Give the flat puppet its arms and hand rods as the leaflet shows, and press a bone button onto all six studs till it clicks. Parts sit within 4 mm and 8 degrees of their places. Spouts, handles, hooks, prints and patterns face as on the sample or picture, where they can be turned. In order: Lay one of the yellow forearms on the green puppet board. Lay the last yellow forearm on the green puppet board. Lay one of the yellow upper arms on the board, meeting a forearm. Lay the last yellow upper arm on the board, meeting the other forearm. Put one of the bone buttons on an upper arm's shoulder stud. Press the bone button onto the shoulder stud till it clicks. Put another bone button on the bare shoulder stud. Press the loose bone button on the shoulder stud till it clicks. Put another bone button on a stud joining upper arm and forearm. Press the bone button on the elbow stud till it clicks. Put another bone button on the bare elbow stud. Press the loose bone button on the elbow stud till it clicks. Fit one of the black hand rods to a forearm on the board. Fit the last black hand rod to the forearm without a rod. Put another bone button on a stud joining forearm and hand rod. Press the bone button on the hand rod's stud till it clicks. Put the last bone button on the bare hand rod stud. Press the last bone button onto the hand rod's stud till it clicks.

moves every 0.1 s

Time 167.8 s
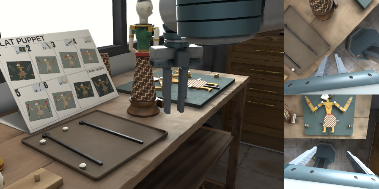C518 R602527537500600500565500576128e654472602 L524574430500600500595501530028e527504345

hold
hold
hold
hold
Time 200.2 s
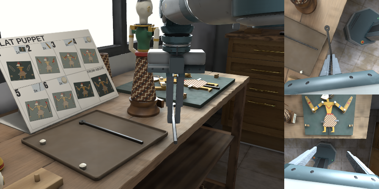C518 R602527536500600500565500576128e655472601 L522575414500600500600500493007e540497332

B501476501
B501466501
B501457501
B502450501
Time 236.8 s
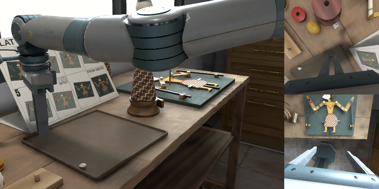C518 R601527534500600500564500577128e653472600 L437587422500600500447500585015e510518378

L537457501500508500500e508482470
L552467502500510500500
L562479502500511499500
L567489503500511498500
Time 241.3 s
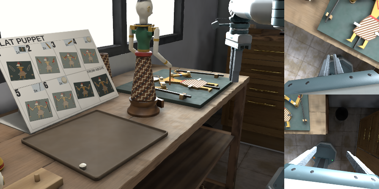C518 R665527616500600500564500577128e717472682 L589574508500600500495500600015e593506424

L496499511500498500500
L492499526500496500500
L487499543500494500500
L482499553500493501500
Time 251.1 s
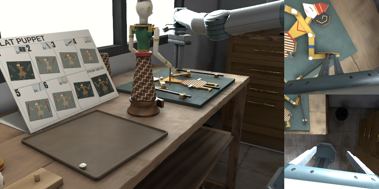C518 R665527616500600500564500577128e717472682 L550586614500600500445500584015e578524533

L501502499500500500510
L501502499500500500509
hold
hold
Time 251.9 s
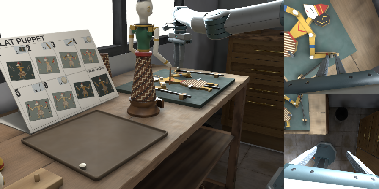C518 R665527616500600500564500577128e717472682 L550584614500600500445500584024e578523533

L508467470500498500500
L512473453500496500500
L514482440500495500500
L516491433500494500500e485504433
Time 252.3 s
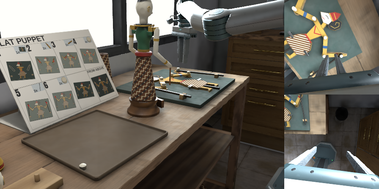C518 R665527616500600500564500577128e717472682 L554575598499600500441499581024e573522519

L517496430500494499500e487496429
L518499429500494499500e490492429
L519500429499494499500
L519500429499494499500
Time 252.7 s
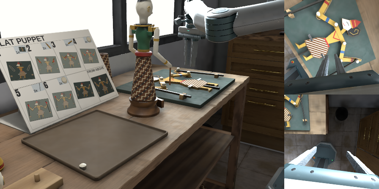C518 R665527616500600500564500577128e717472682 L559574575499600500436499577024e569521494

L519500429499494499500
L518500430500494499500
L518500430500494499500
L518499430499494499500
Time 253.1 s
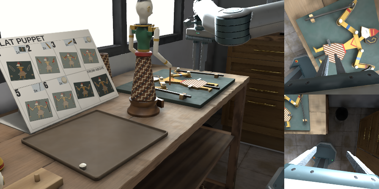C518 R665527616500600500564500577128e717472682 L565574551499600501431499572024e572520470

L518499429499494499500
L519499429499494499500
L518499430500494499500
L518499431500494499500
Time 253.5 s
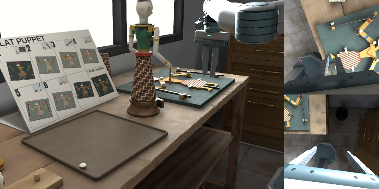C518 R665527616500600500564500577128e717472682 L571574528499600501426499567024e579516446

L518499431500494499500
L518499431499494500500
L518499432499494500500
L517499438
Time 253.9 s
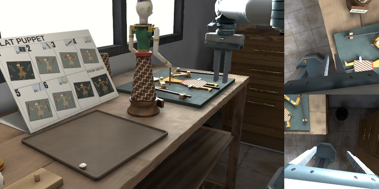C518 R665527616500600500564500577128e717472682 L577575505499600500421499562024e593506424

L514498447500496499500
L510498466
L506499483
hold
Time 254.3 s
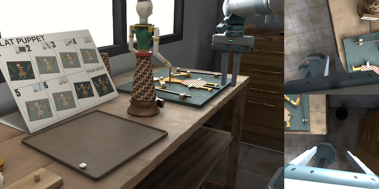C518 R665527616500600500564500577128e717472682 L580574494500600501420500560024e604497412

hold
hold
hold
hold
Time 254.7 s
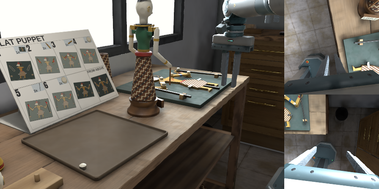C518 R665527616500600500564500577128e717472682 L580574493500600500420500560024e604497412

hold
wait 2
B500501500
B500508500
B499518500
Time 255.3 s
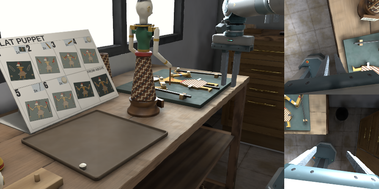C518 R664527615500600500564500577128e716472681 L579574492500600500420500560024e603497411

B499528500
B499537500
B499545500
B498551501
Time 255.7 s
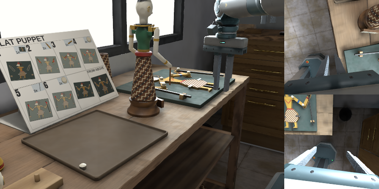C518 R653527601500600500564500577128e706472669 L568574478500600500420500560024e593497399

B498557501
B498561500
B498565500
B497567501
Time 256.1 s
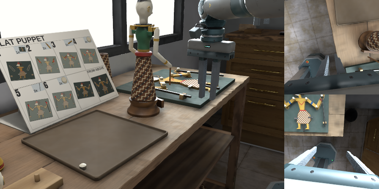C518 R636527579500600500564500577128e690472648 L551574456500600500420500559024e577497378

B497568501
B498567501
B498564501
B498561500
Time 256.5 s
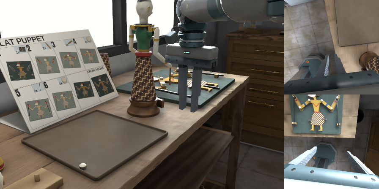C518 R618527555500600500564500577128e671472624 L533575432500600500419500559024e559497354

B498556500
B498551500
B498544501
B499536500
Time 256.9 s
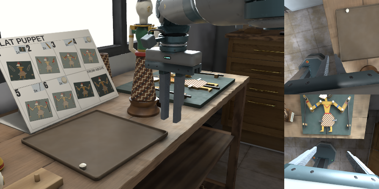C518 R604527538500600500564500577128e657472606 L520575415500600500419500559024e545497336

B499527500
B499518500
B500508500
L502498501
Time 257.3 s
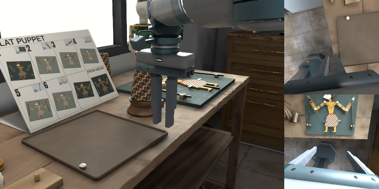C518 R601527533500600500564500577128e652472600 L516575410500600500419500559024e540498330

hold
hold
hold
hold
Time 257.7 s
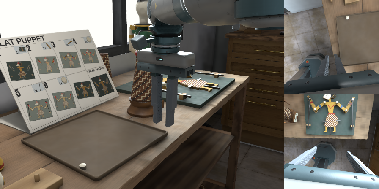C518 R601527533500600500564500577128e652472600 L516574411500600500419500559024e540497330

hold
hold
hold
hold
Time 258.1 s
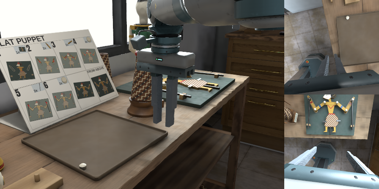C518 R601527533500600500564500577128e652472600 L516574411500600500419500559024e540497330

hold
L490499496
L478499491
L463499486
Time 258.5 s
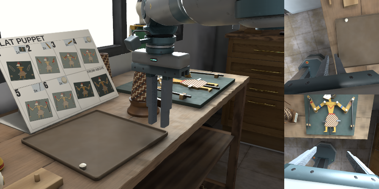C518 R601527533500600500564500577128e652472600 L511574409500600500419500559024e540497330

L453500482
L446501480
L443502478
L442504478500501501500
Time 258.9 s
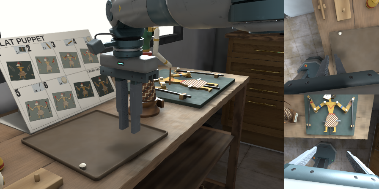C518 R601527533500600500564500577128e652472600 L493575402501600501419501559024e539498331

L443506478
L446510479
L451513481
L462516485
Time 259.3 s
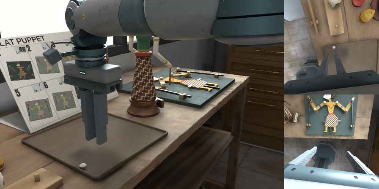C518 R601527533500600500564500577128e652472600 L477578396501600501420500560024e535502335

L475517490
L487515495
L495511498
L499507500
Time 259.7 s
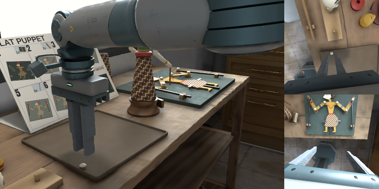C518 R601527533500600500564500577128e652472600 L470584393501600501420500560024e533505337

L501505500
hold
L501501500
L501500500
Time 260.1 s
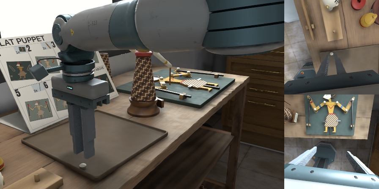C518 R601527533500600500564500577128e652472600 L470586393500600500420500560024e533505337

hold
hold
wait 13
L501504500
L501509500
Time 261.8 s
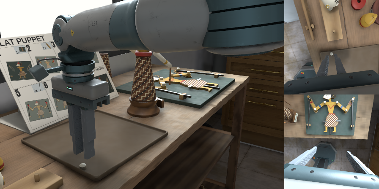C518 R601527533500600500564500577128e652472600 L470586393500600500420500560024e533505337

L501515500
L501517500
L501515500
L501510501
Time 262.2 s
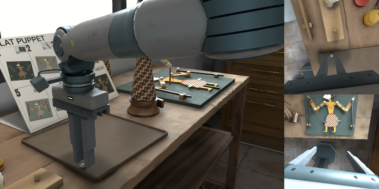C518 R601527533500600500564500577128e652472600 L470591393500600500420500560024e532506338

L501505500
hold
L501500500
hold
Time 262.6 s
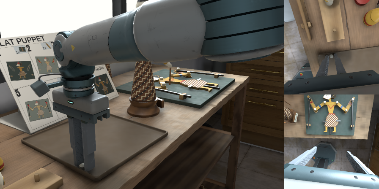C518 R601527533500600500564500577128e652472600 L470593393500600500420500560024e532507338

L502499500500501500476
hold
hold
hold
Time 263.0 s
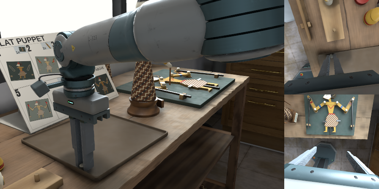C518 R601527533500600500564500577128e652472600 L470594393500600500421500561015e532507338

L501494500
L501486500
L504473500
L509459500
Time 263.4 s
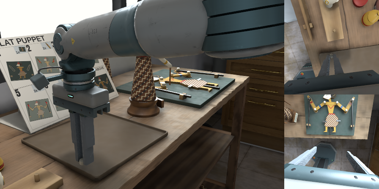C518 R601527533500600500564500577128e652472600 L470590393500600500421500561015e532506337

L521453499
L538456496
L553468494
L563481494
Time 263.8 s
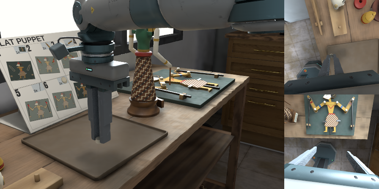C518 R601527533500600500564500577128e652472600 L483575392499600500421499561015e539498331

L565492494e531475476
L561497495500500499500e529480479
L546499496
L528500498
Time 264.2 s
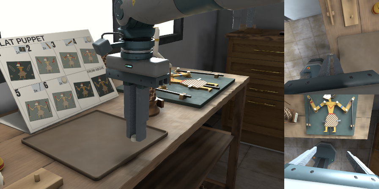C518 R601527533500600500564500577128e652472600 L501574391499600500421499561015e549490323

L513500499
hold
hold
hold
hold
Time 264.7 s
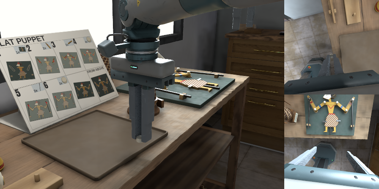C518 R601527533500600500564500577128e652472600 L502574391500600500420500561015e551489322

B500495500
B500486500
B501476500
B501467499
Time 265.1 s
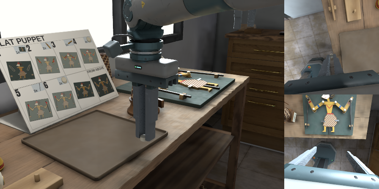C518 R604527537501600500564499577128e656472604 L506575394500600501420500561015e554489327

B501459498
B501451499
B502445499
B502440499
